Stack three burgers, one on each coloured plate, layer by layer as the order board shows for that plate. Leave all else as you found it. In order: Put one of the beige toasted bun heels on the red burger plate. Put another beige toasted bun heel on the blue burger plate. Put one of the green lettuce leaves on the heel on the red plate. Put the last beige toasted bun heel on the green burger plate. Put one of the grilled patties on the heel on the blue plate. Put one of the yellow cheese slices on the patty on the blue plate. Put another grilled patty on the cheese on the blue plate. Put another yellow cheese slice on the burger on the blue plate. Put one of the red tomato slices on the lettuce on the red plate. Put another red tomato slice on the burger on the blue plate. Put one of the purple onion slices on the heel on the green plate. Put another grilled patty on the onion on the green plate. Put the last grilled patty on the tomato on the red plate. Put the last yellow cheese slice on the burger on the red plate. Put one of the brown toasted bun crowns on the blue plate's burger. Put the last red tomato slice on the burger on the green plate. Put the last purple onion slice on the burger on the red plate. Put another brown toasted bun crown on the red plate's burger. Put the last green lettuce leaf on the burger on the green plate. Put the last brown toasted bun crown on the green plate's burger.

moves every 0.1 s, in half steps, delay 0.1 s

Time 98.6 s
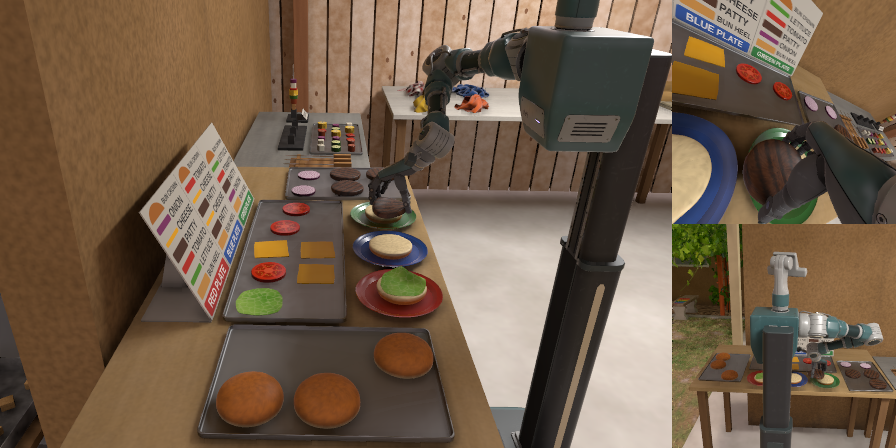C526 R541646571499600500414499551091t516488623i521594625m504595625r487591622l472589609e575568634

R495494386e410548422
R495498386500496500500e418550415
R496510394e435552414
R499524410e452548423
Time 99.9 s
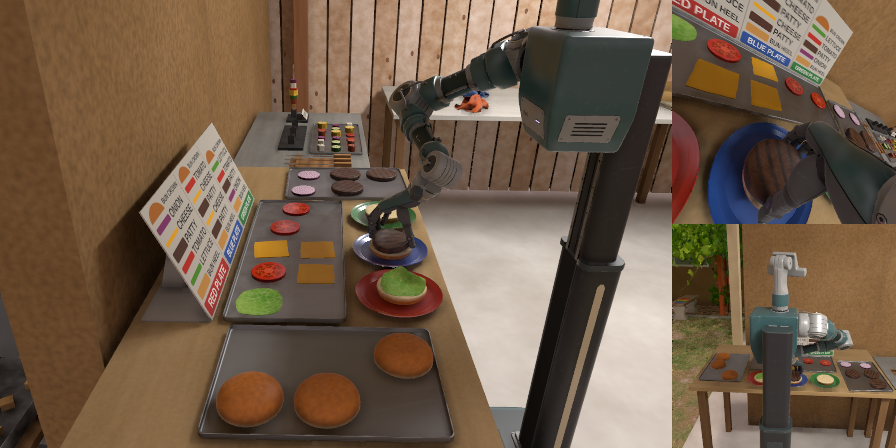C526 R540653541500600500412500548091t516488623i521594625m504595625r487591622l472590609e555584608

R502486499t499493497i500516496m500516497r500520497l499519490
R501476497t500493496i500514496m500514497r500517496l499516491
R503468497m500507498
R502464499i500503499
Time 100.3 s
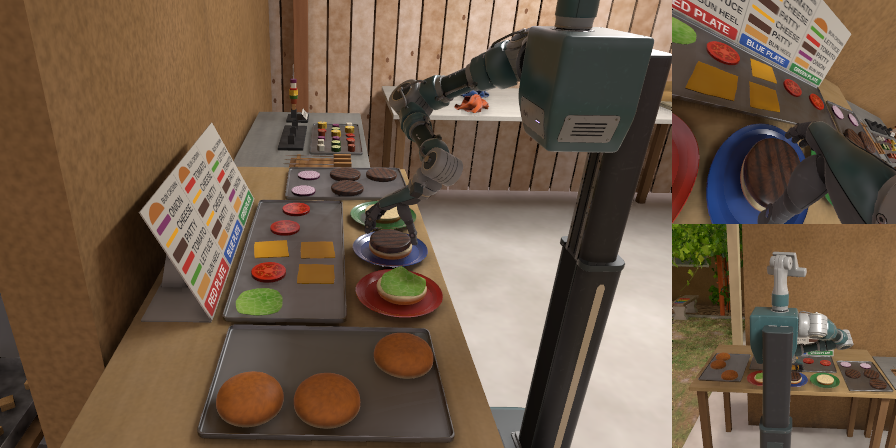C526 R540649541500600500412500548096t515482620i521611621m504612622r487612618l472608600e555583608

R502474499
hold
Ri500499500
hold
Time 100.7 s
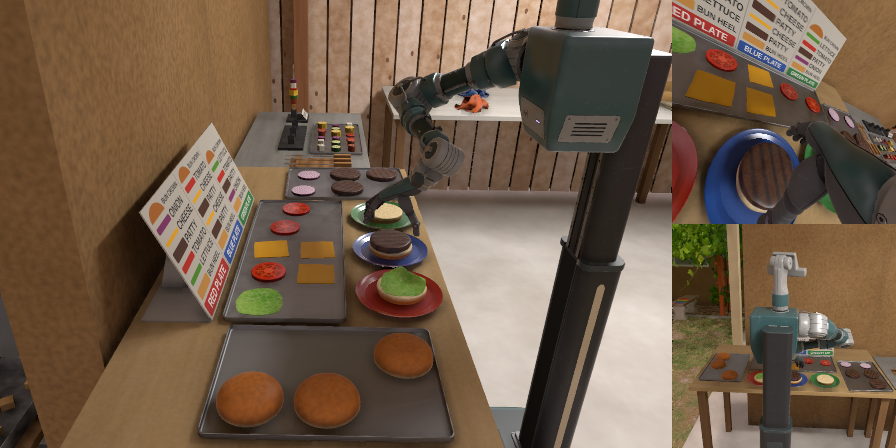C526 R540645541500600500412500548096t515481619i522612621m504613622r487613618l472610598e555582609

R499500498500498500500t500502501i500496502m500497501r500498501l500493504
R480498498500488500500t500507504i500491504m500492503r500493504l501489507e495478510
R455498497500478500500t500510505i500489504m500488503r500489504l501489506e493464517
R430500497500472500500t500510504i500490503m500490502r500489502e494458521
R413500498500468500500t500511502i500492501m500491501r500490501l500496502e497458522
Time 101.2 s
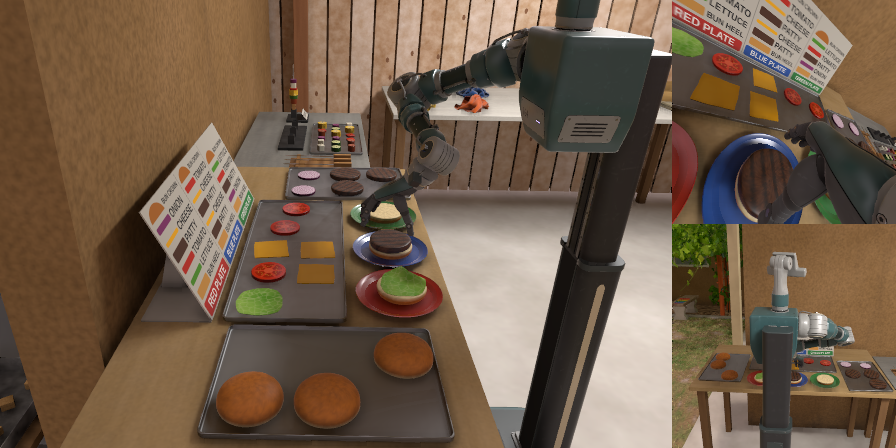C526 R533645541500600500408500539096t515488623i521602625m504603625r487604621l473598605e553576611

R403498499501464502500t500508501i500490501m500489501r500488500l500499501e497456522
R401498500501462502500i500488500m500487500r500488500l500498501e497460516
R405500499501462502500t500507500i500488500m500488500r500488500l500494503e495464512
R410498499499464503500t500511500i500489500m500488500r500488500l500489503e493468504
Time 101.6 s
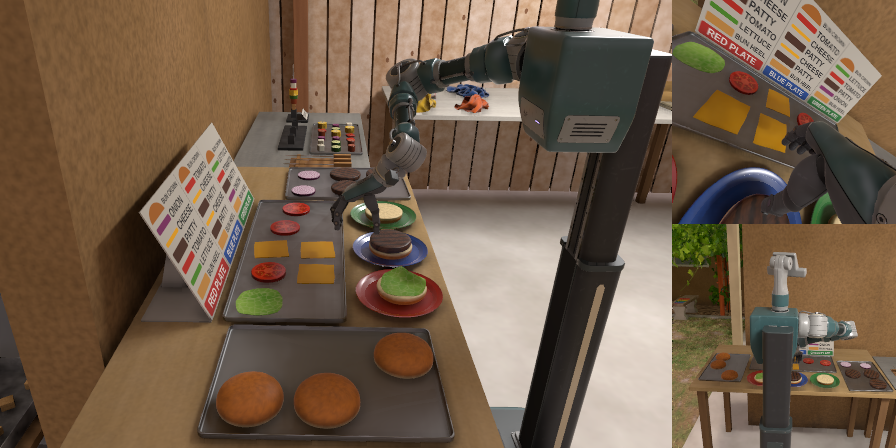C526 R513646541500600501401500514075t515498625i521588626m504589625r487589622l473595607e552568614

R428498498499468503500t500510500i500489500m500488500r500488500l500489502
R449498497501472502500t500510500i500495500m500495500r500495500l500489500
R476500497501484502500t500510500i500496500m500496500r500496500l500496500
R493498498t500499500m500499500l500496500
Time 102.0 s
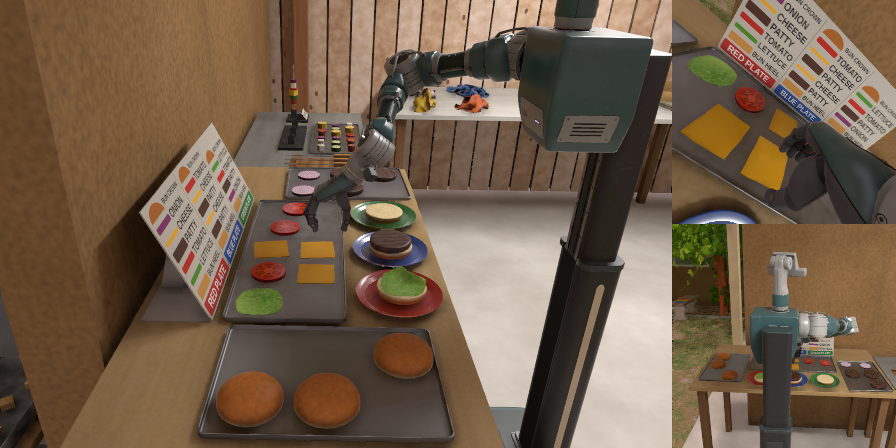C526 R499646540499600500400499491049t515513625i521577626m504577625r487577622l473580609e551564614

Rt500505499i500494499m500496499l500498500
Rt500501500i500499500m500499500l500499500
R502500499500500500500t500505500l500499500
R501506497t500507499i500498500m500499500
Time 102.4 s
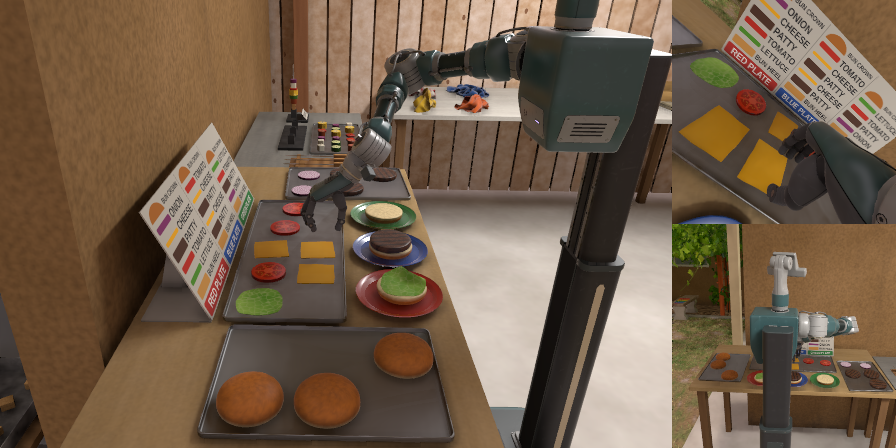C526 R499646540498600500400498491044t515515625i521574625m504575625r487576622l473578609e551564614

R501522497t500503500i500501500m500501500
R501540497m500501500
R501554497m500501500
R501554497
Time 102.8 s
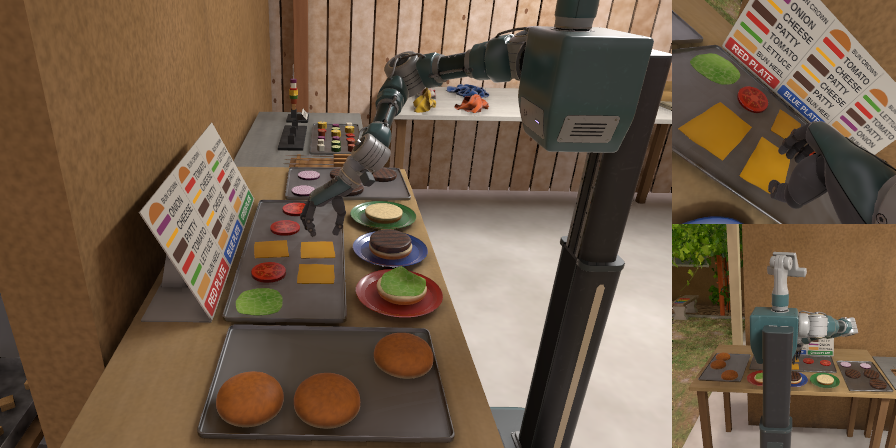C526 R499651540499600500400499491041t515519624i521575625m504575625r487576622l473578609e551569613

R504542499e499518490
R504526499
R501512497
hold
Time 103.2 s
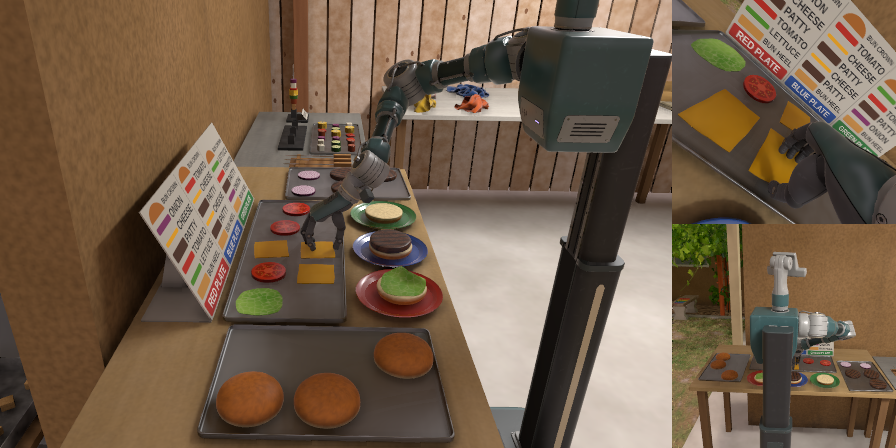C526 R499659540498600500400498491042t515518625i521575625m504575625r487576622l473578609e551571611

hold
Rt500504500i500496500m500496500r500496500l500497500
Rt500506500i500495500r500495500l500496500
Ri500495500m500495500r500495500l500496500
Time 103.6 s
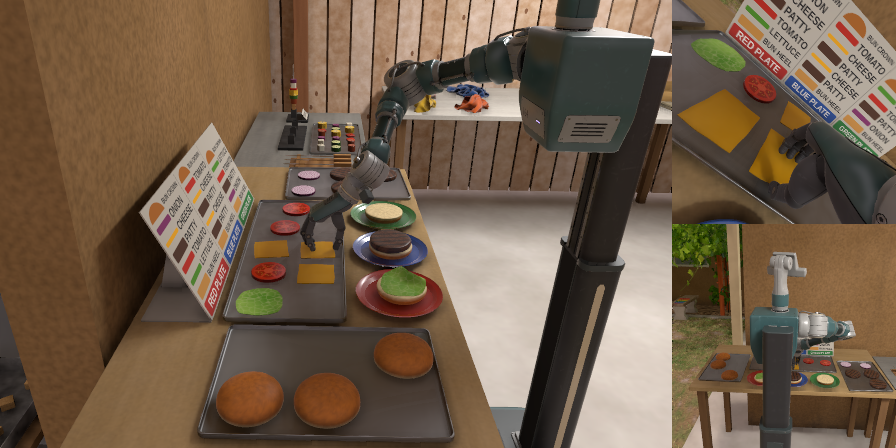C526 R499659540499600500400499491040t514518625i521574625m504574625r487574622l472576609e551571611

Rt501506500i500494500m500495500r500495500l500496500
Rt501506500i500494500m500495500r500495500l500495500
Rt501506499i500493499m500495500r500495500
Rt501507499i500493499m500495500r500495500l500495500
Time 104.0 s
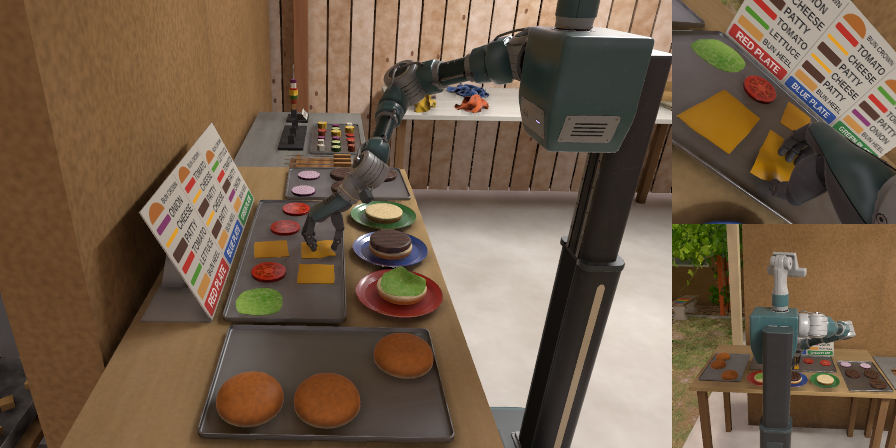C526 R498659540498600500400498491031t515522625i521570626m504567625r487567622l472570609e551571611

Ri500493499m500495500r500495500l500495500
Rt500504500m500495500r500495500l500494500
Rt500503500i500495500m500495500r500495500l500494500
Rt500504500i500495500m500495500r500495500l500494500
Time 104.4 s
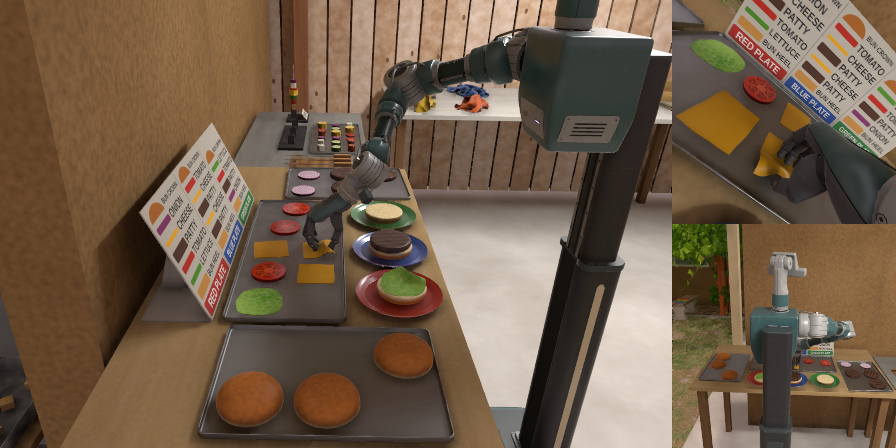C526 R498659540498600500400498491020t515528624i521565625m504562625r487561622l472564609e551572611

Rt500504500i500495500m500495500r500495500l500494500
Rt500504500i500493500m500495500r500494500l500494500
Rt500505500i500498499m500495500r500494500l500494500
Rt500505500m500495500r500494500l501494500
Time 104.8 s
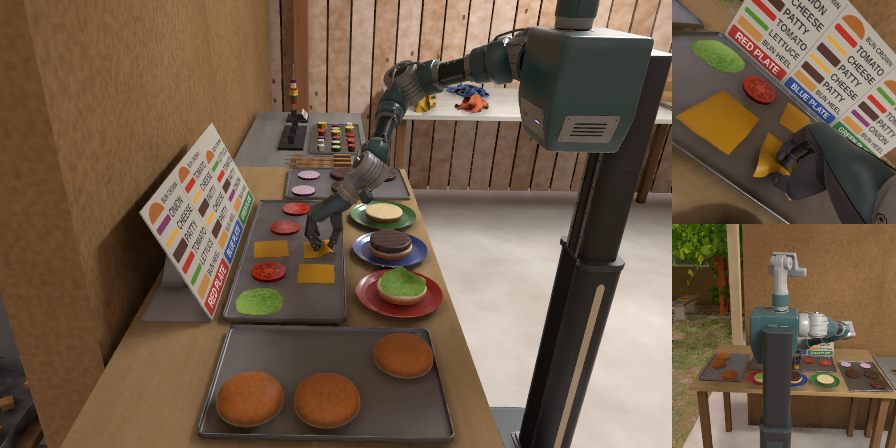C526 R498659540498600500400497491010t515533624i522562626m504555626r487553622l472555610e551572611

Rt500505500m500494500r500494500l501494500
Rt500505500m500499500
Rt500506499
Rt500507499i500501500
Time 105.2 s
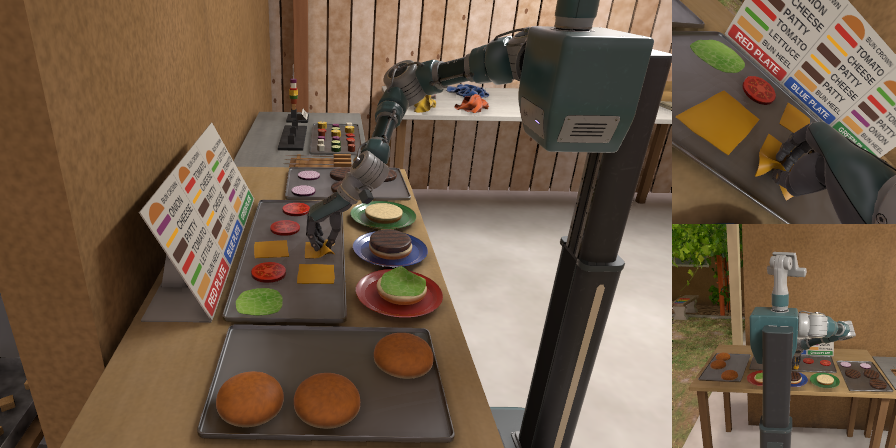C526 R498659540498600500400498491006t516536625i521562625m504554626r487547622l473549610e551572611

Rt499507499
Rt499506500
Rt500507500
Rt500505498i499499500m500498499r500505500l500506500
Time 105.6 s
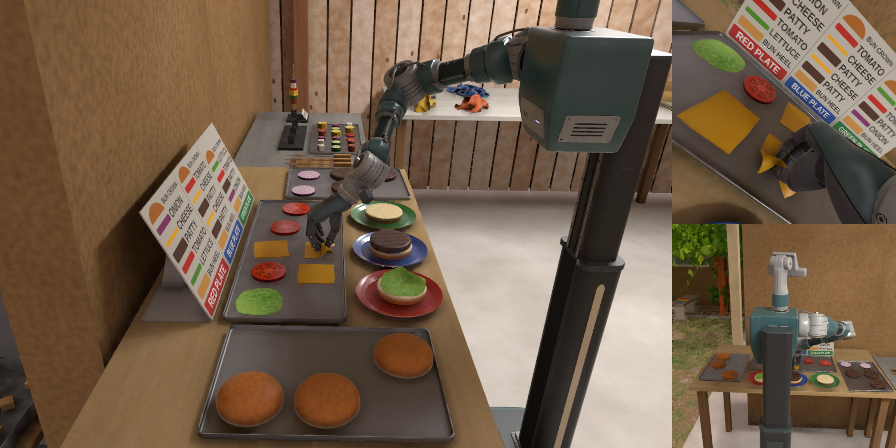C526 R498659540498600500400498491003t515540626i522562625m504555626r487547622l473549610e551572611

Rt500510496i499496499m500495498l500505500
Rt501514495i499494499m501494498
Rt501513495i500495499
R504500501
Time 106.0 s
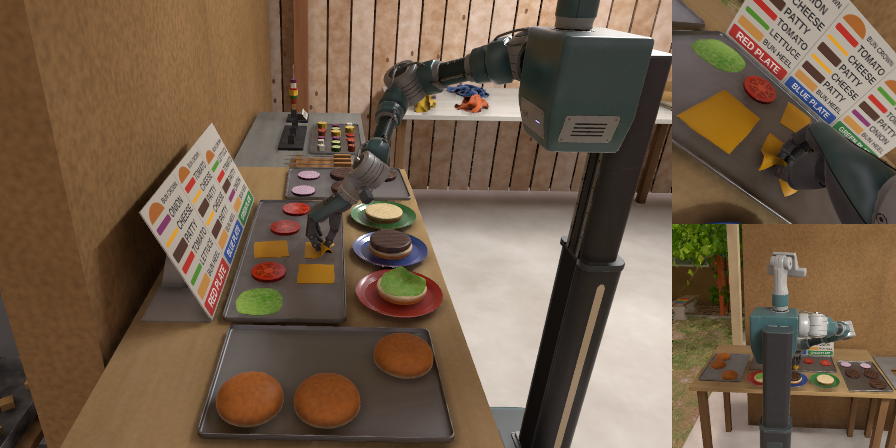C526 R498659540498600500400498491000t515542625i521559625m504555625r487552622l473554610e551572611

R504488499m500494498
R504470499
R504446499
R504436499
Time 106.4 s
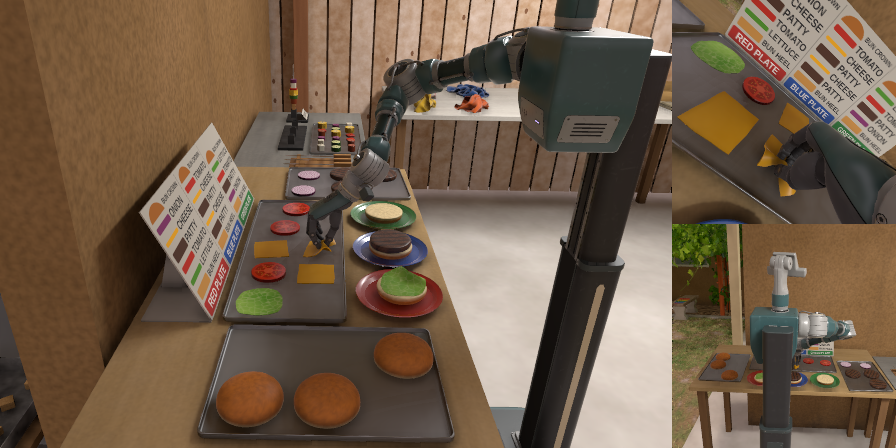C526 R499655540498600500400498491000t516543624i521559625m504555626r487552622l473554610e551569613

R502440499e500466515
R501456497e499472511
R501476497e500484506
Re501496502
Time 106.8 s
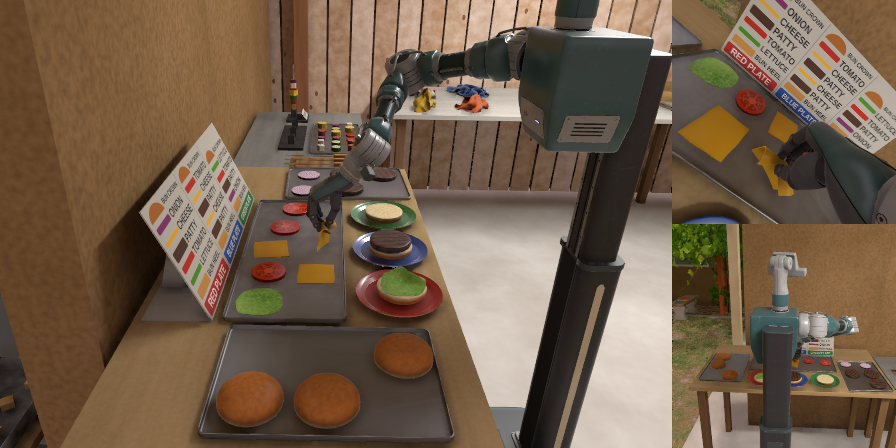C526 R499644540498600500400498491000t516543624i521559625m504555626r487552622l473554610e551564615

R501498497
hold
hold
hold
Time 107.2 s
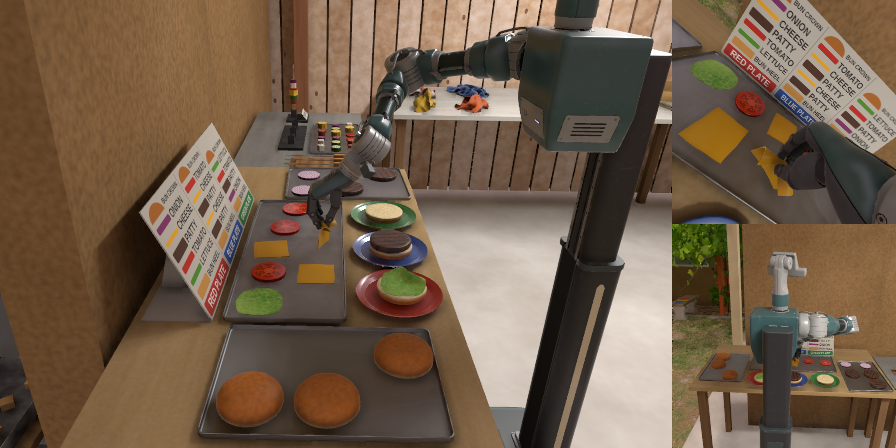C526 R499644540499600500400499491000t516543624i521559625m504555626r487552622l473554610e551563614

hold
hold
R525492500500510500500
R551486501500522500500t500510496
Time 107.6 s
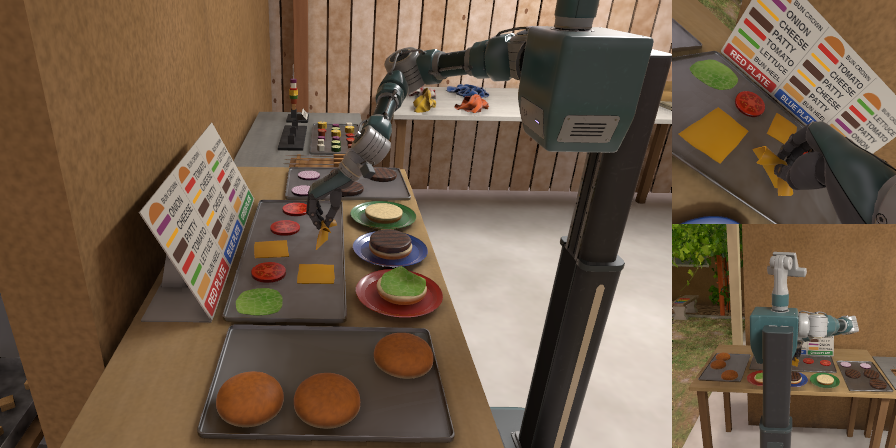C526 R500643540499600500400499494000t516543624i521559625m504555626r487552622l473554610e551564615

R576478503499532498500t500509497i500498499m501495498e509506508
R591474503499536498500e508510506
R600474504499536498500t500509497e508512504
R604480503501532497500t500508497e506520498
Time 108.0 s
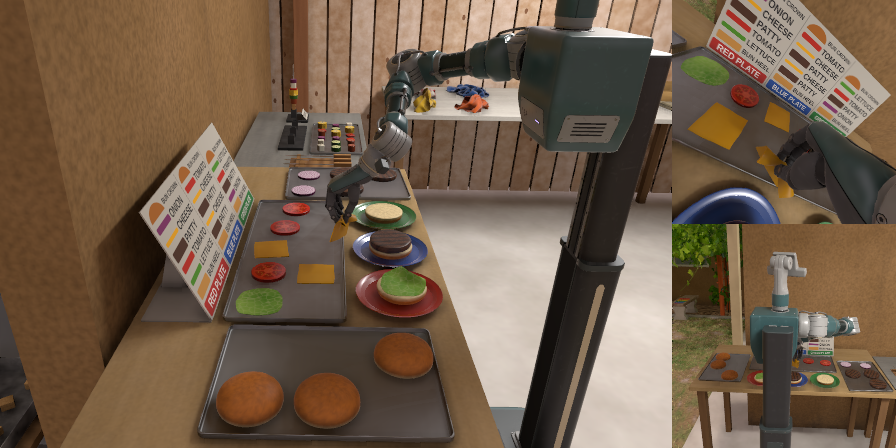C526 R515639541499600499401499515000t516543624i521560625m504555626r487552622l473554610e553566616

R604496496502526499500e501530491
R601516489502518499500i500498499e500544481
R589538482501510497500m500496498e501550477
R571550480i500499500e505552475
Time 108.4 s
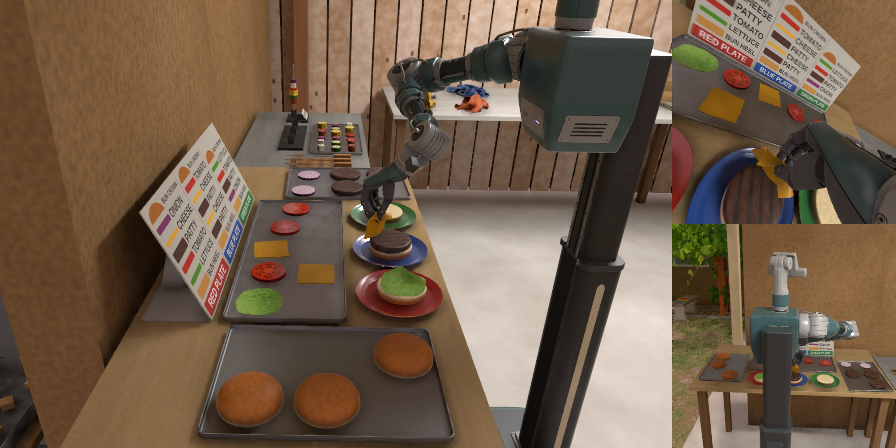C526 R536640541499600500405499531000t516543624i521560624m504555626r487552622l473554610e553574613

R551546482500500500500e504540480
R534534487t500507498
R517518493
hold
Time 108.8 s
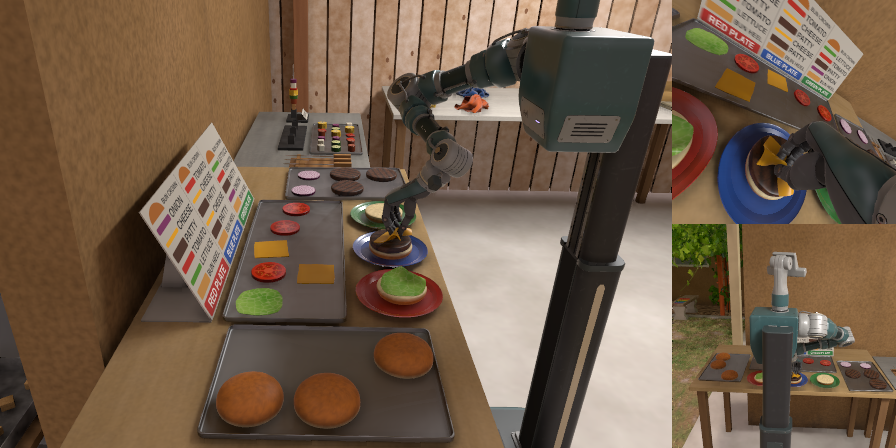C526 R545648538500600500405500531000t516543624i521560625m504555626r487552622l473554610e554581609

hold
hold
R502496499t500504498i499500500m500498499r500502500l499502500
R502494499t499490501i500509501m500510501r500509500l499509501
R501490497t499474501i500518501m500519500r500526501l499523501
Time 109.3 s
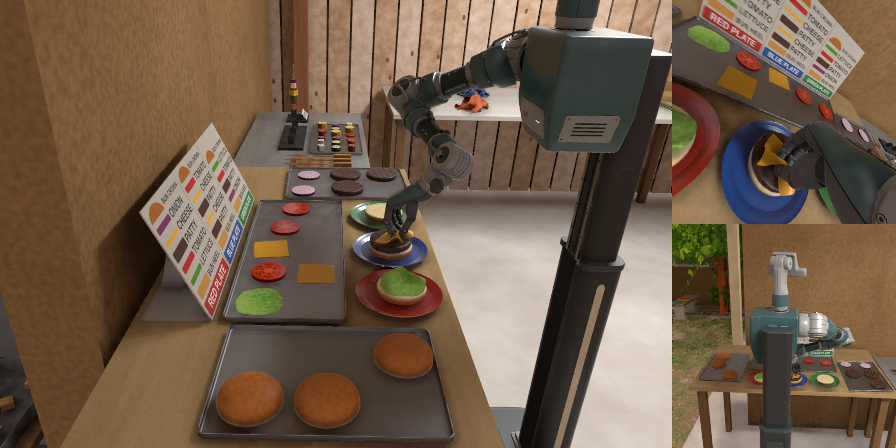C526 R545648538500600500405500531003t516541624i521563625m504557626r487555622l472557610e554581609

R501484497t499470500i500520500m500523499r500528500l501527499
R501474497m500516499
R502464499m500510500l501509498
R503458497m500504500
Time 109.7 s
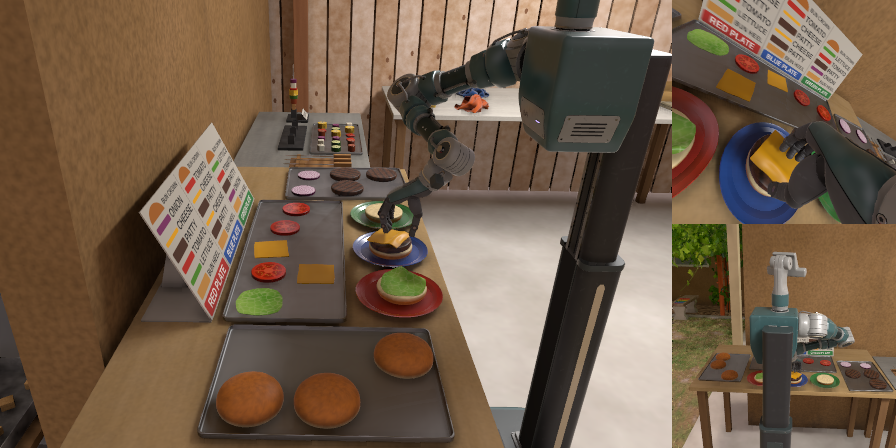C526 R545643538500600500405500532053t515513624i521582625m504580626r487583622l473584609e554579610

R503460497l500501500e490478503
R501474497e492482502
Re499492503
hold
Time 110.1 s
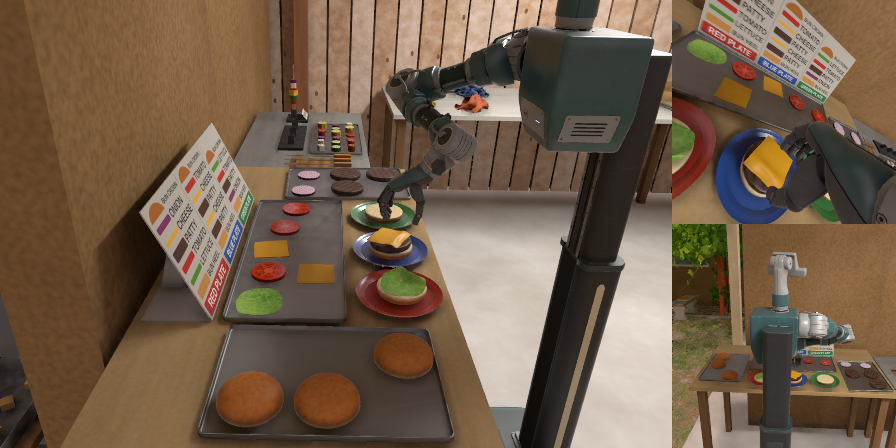C526 R545637538500600500405500531056t515511624i521583625m504582626r487583622l472585609e552576610

hold
R491500519t500495500i500505500m500506500r500505500l500505500
R480502544t500489500i500510500m500511500r500511500l500507499
R470504570t500485500i500514500m500515500r500515500l500510497
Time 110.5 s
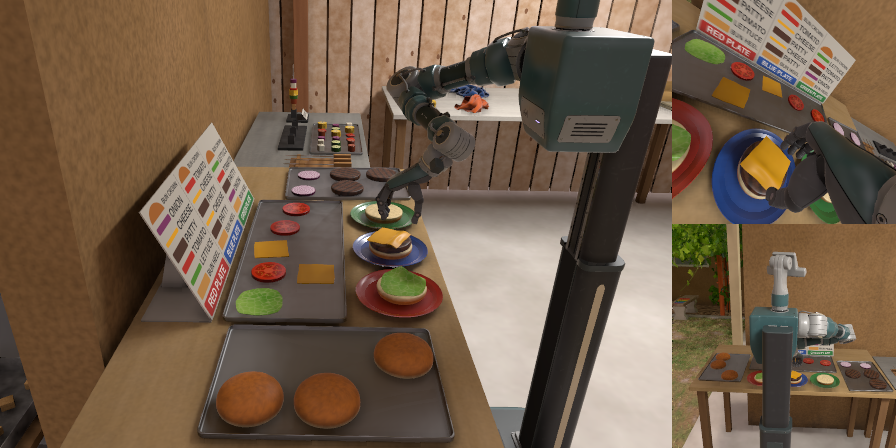C526 R543638542500600500405500531066t515506624i521588625m504588626r487589622l472590609e555574615

R465506582t500483499i500516499m500517499r500516499l500512495e560448582
R462506592t500483497i500517497m500517498r500516497l500513494
R463506594t500485495i500515495m500515496r500515495l500514492
R465508593t500489495
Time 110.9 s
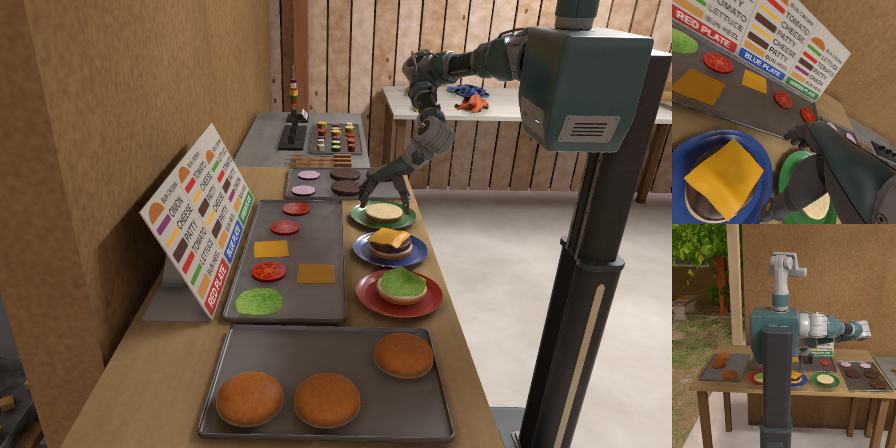C526 R535639561500600500405500531096t515485622i521609623m504609624r487609619l472605602e569564631

R465506595t500495497i500504497l500506496
R468506596503500501500e573460544
R470506598e570464536
R470506598e565472528
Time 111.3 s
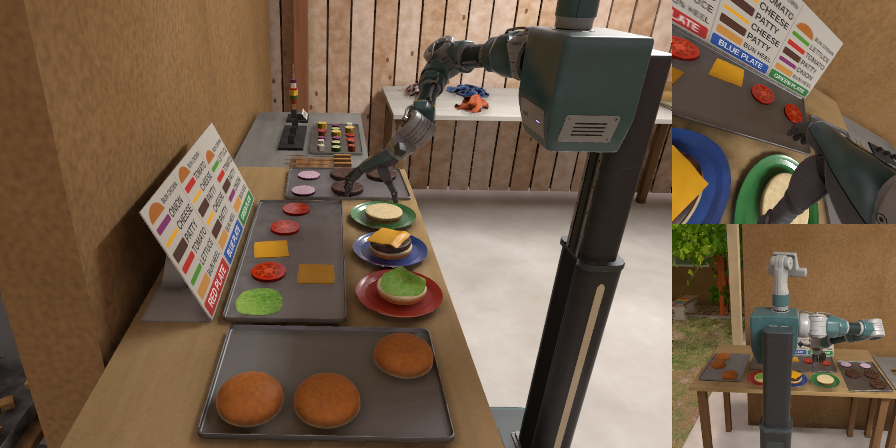C526 R527641581500600500405500531096t515480619i521613620m504613622r487614617l472611598e584556641

R473508599e564478524
R475506598e557476520
R476506598
R479506599
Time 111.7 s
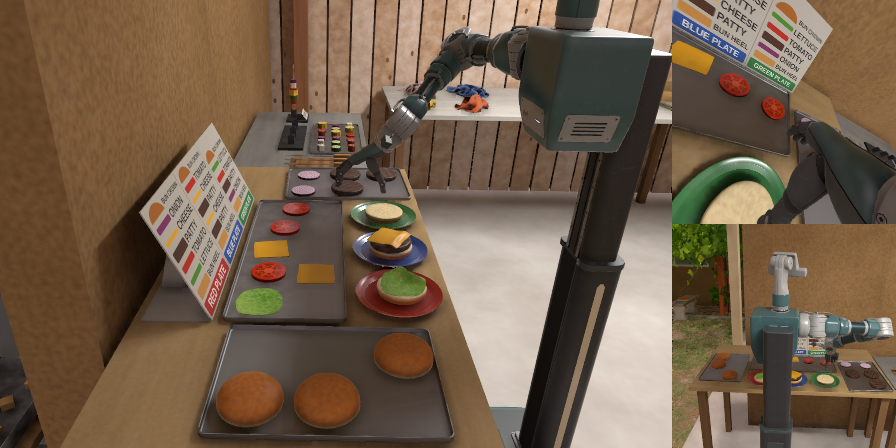C526 R521643602500600500405500531096t515480619i521613620m504613622r487614617l472611598e596552645

R481508600
R483506600
R485506599
R487506597
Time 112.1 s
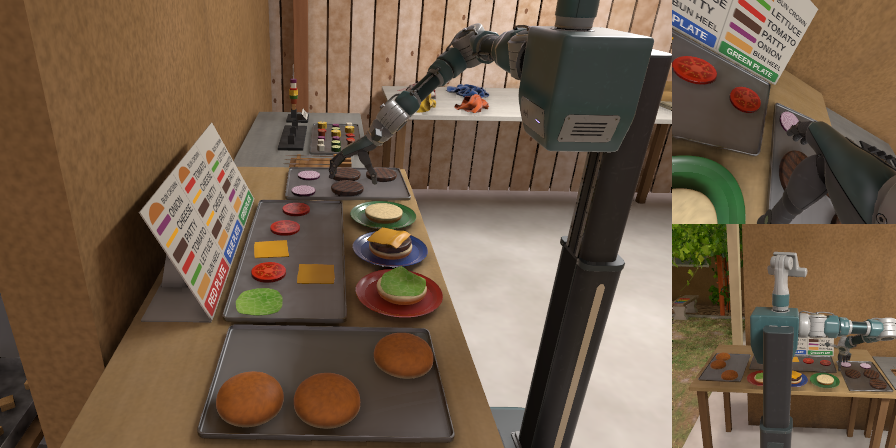C526 R516644624500600500405500531096t515480619i521613620m504613622r487614617l472611598e602550646

R489506592501500502500
R492504574
R496502554
R500498525
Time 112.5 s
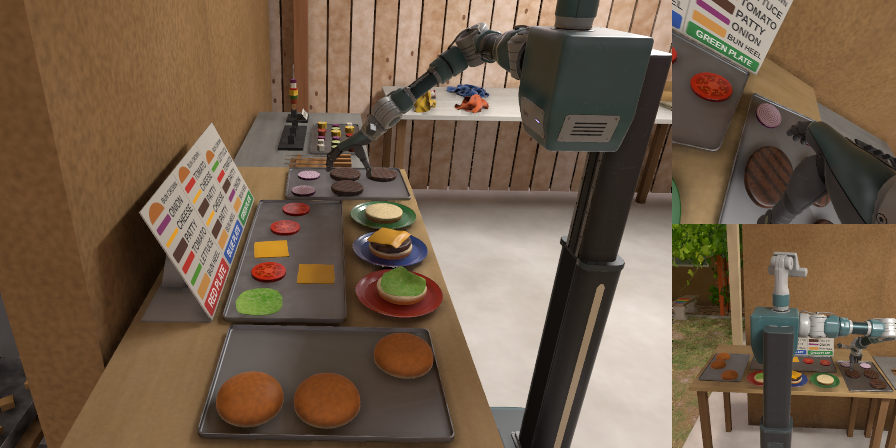C526 R514646640499600500405499531096t515480619i521613620m504613622r487614617l472611597e604550647

hold
hold
R501498497
R501502497
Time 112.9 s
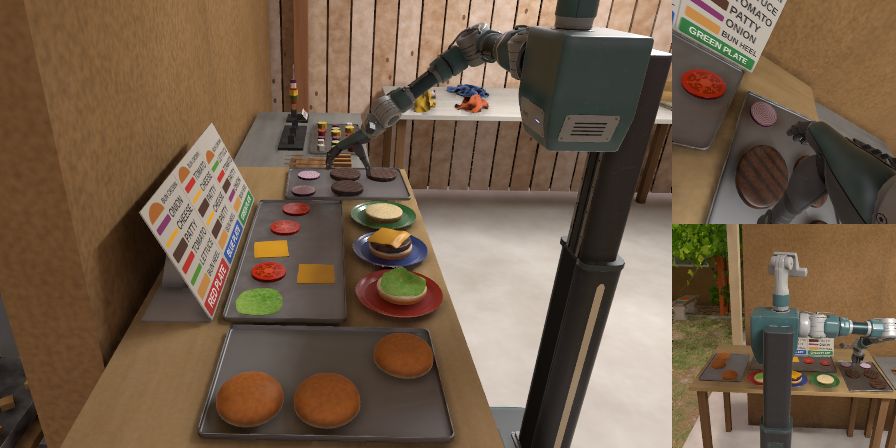C526 R514646641499600500405499531096t515480619i521613620m504613622r487614617l472611597e605550647

R499520498
R499538498
R500552500
R499554498
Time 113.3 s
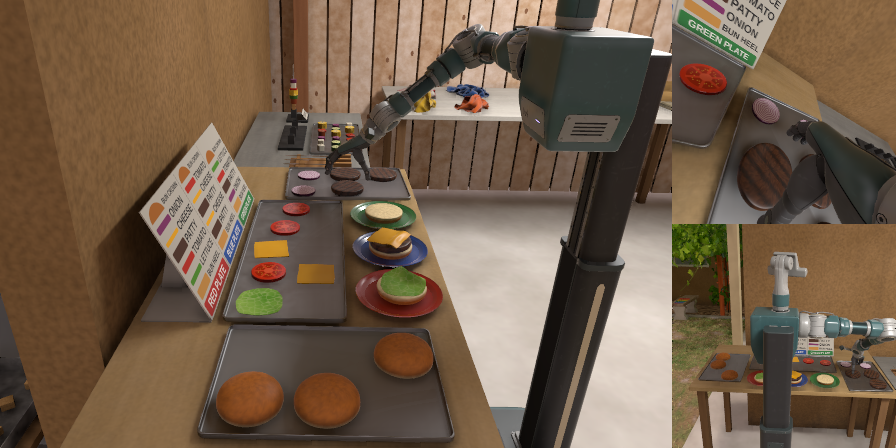C526 R513654641499600500405499531096t515480619i521613620m504613622r487614617l472611597e600552646

R501546497
R501530497
R501514497
hold
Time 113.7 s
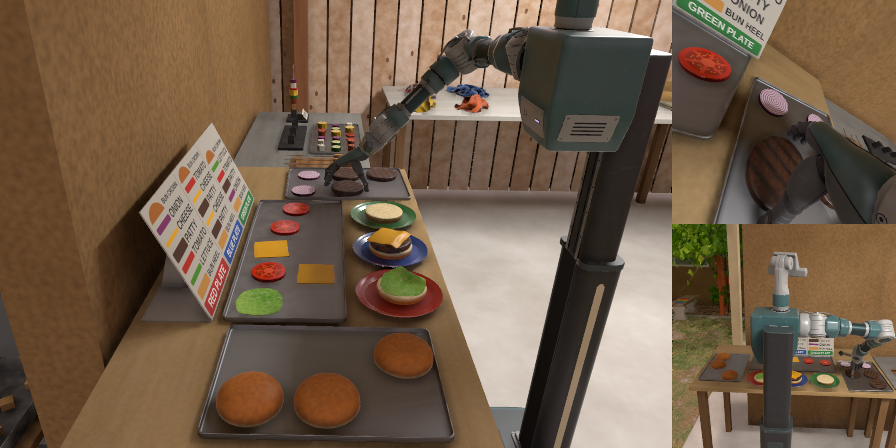C526 R513660641499600500405499531096t515480619i521613620m504613622r487614617l472611597e597555645

hold
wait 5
R503498495t500506503i500496502m500494503r501495503l500490506
R503500491t500511505i500491505m500488503r501490504l500486508
Rt500512505i500490505m500488503r500489504e491496499
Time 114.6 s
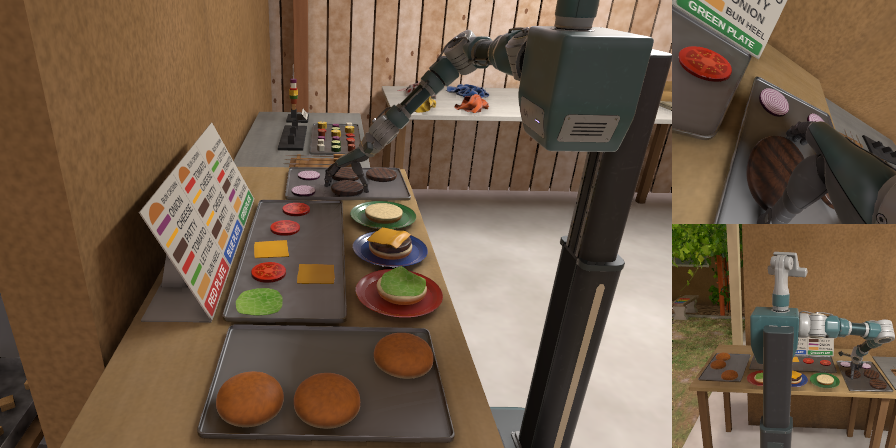C526 R513660641498600501405498531096t515487622i521607623m503607624r488607620l472600604e597555645

Rt500510503i500490504m501489502r500490502l500496503
Rt500510501i500491501r500493501
Rt500499500i500492501r500495500
Rt501497499i500498501r500497500
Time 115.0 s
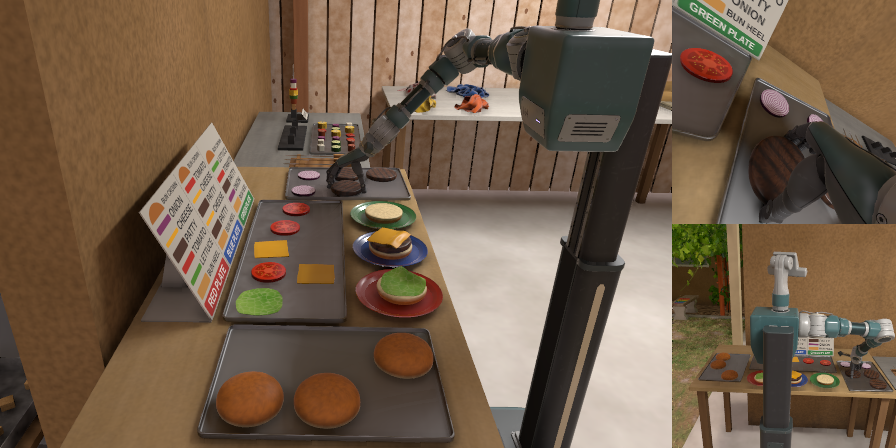C526 R513660641498600501405498531096t514486622i521601624m504602625r488598622l472598606e596554645

Rm500494500
R505502496t501508503i500498501m500502501
Rt500514504i500494501m500500501l500499500
Rt500518505i500492502m500499501
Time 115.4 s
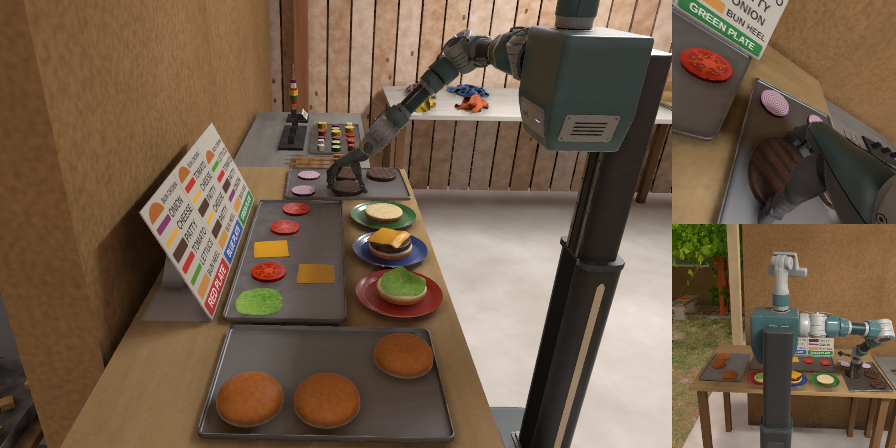C526 R513659640498600501405498531096t515488623i521602625m504602625r488597622l472597606e596554645

Rt500517504i499491501m500498500r500499500
hold
hold
Rm500497501r500498500l500499501
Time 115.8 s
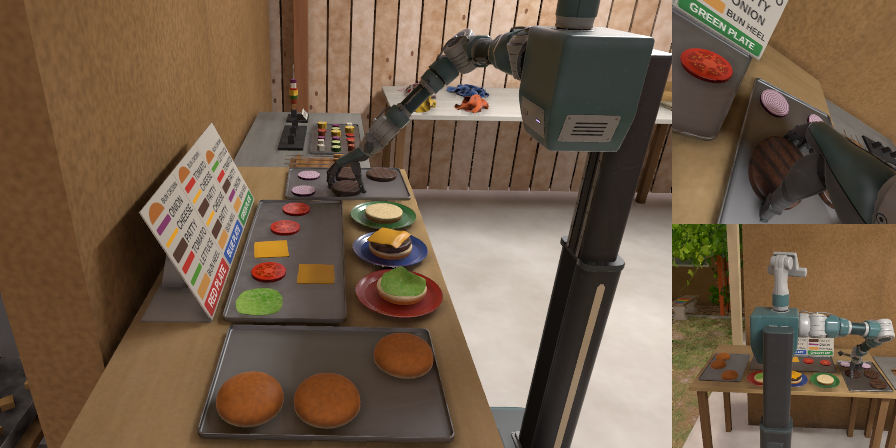C526 R513659640499600501405498531095t515491624i521601625m504602625r488598621l472597606e596554645

R503502497t500514503
R503500497t500515503i500491502m500496501r500497500
R503492497
R505474494
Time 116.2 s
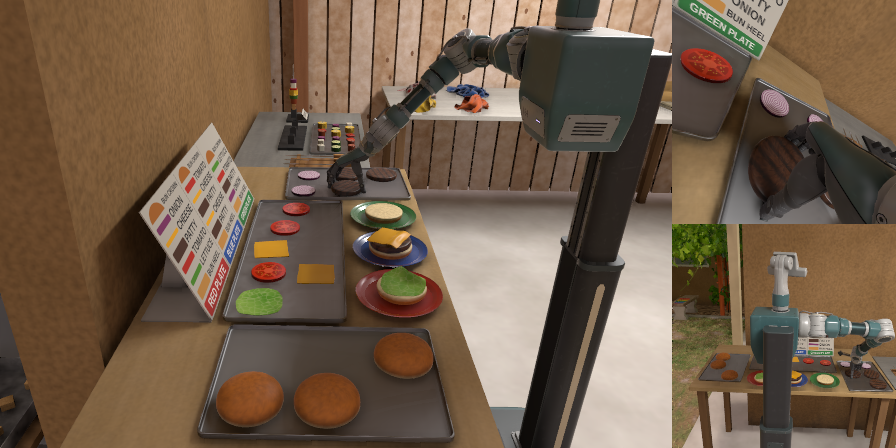C526 R513659640499600501405499531094t515492624i521601625m504601626r487597621l472596607e596554645

R505452484
R513440456
R519442427
R524460404
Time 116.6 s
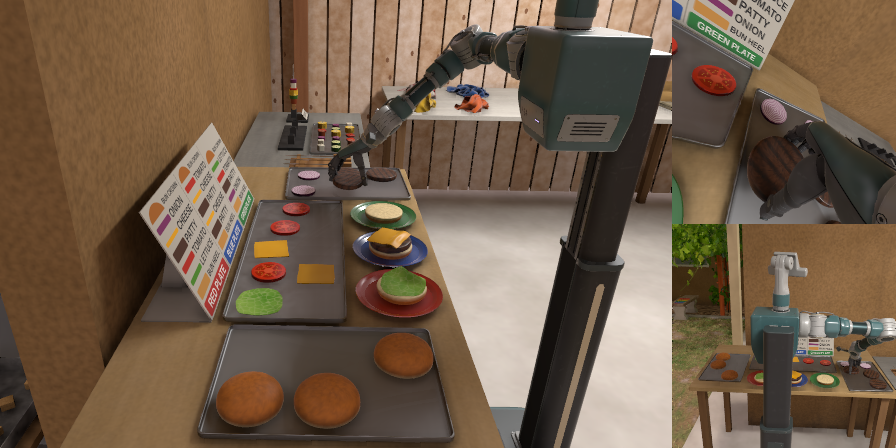C526 R515649632499600500405498531093t515492624i521600625m504601626r487597621l472596607e602550646

R527480393
R529490386
R527490387
R529490388
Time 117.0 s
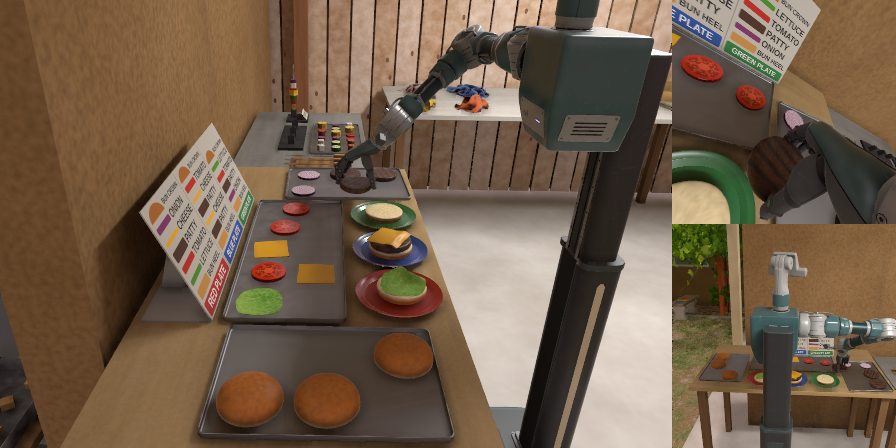C526 R522645607499600501405498531093t515492624i521600625m504601626r487597621l472596607e600552646

R529490388e455514489
R529490386e442518483
R527488387e434522477
R529490386499500498500e428528470
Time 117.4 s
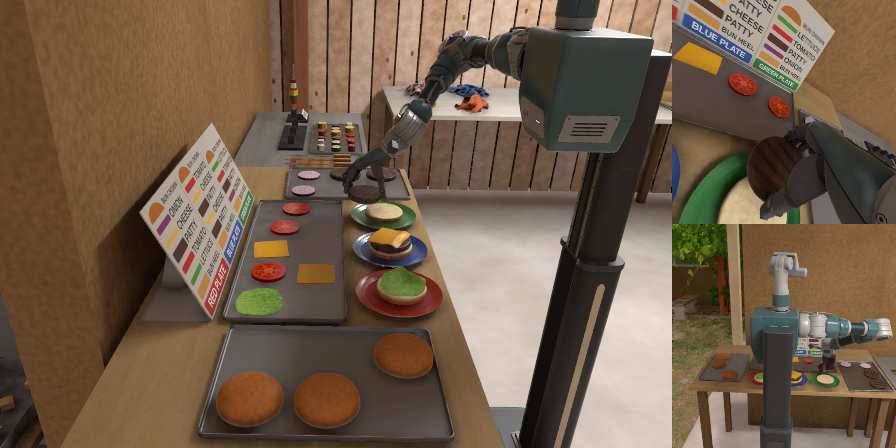C526 R528643584499600501405499532093t515492624i521600625m504601626r487597621l472596607e588556642

R529490388e423532463
R529490388e421538456
R529490388e417542444
R529490388499500498500e416544432
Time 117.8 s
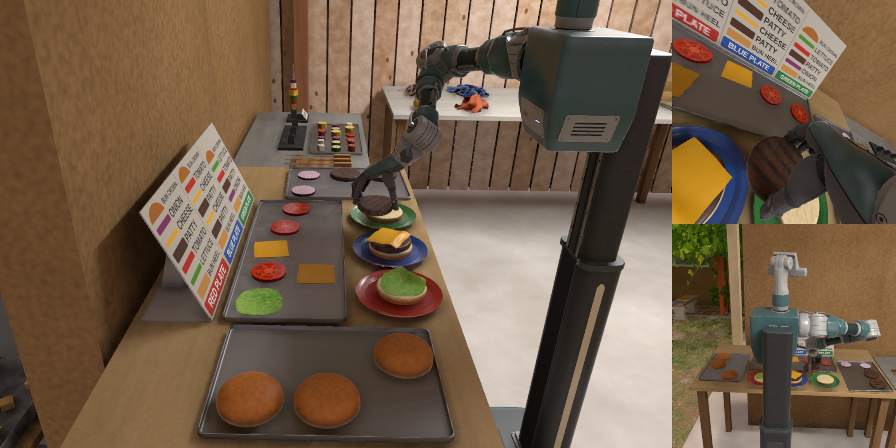C526 R534641561499600501405499532093t515492624i521600625m504601626r487597621l472596607e571564632

R528494390e419546423
R526508397e430552419
R523522415e449552426
R515534449e475538453
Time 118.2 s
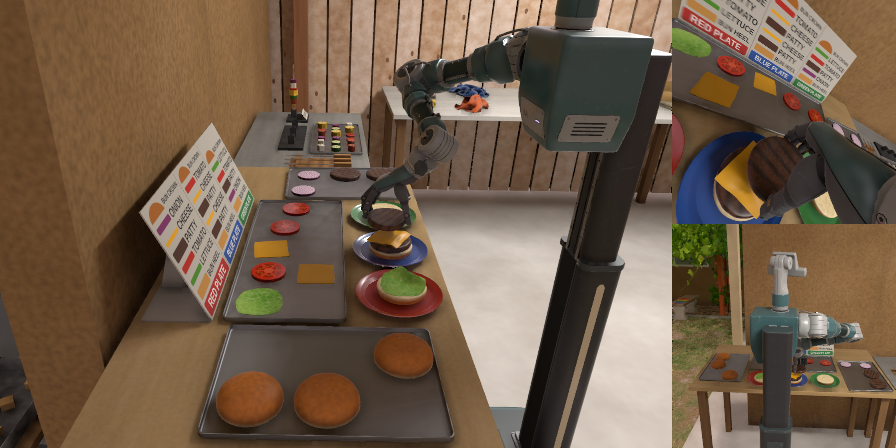C526 R539644542500600500405500532093t515493624i521600625m504601626r487597621l472596607e556575615

R508534479e494522481
R503520495
hold
hold
